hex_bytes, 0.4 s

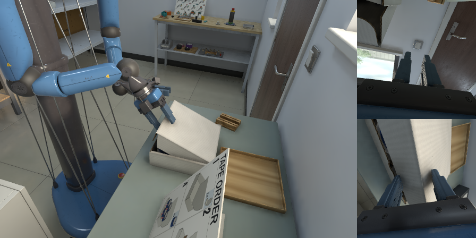R -19 476 630, 57 81 -16, 78 -59 -22, 60. L -18 470 852, 98 -8 -19, 20 8 98, 24. Base. Camera 607, 4 59 81, 100 -7 0

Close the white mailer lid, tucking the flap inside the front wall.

7FB7BA8617218077ED8E2800800800800800800BDB800800800
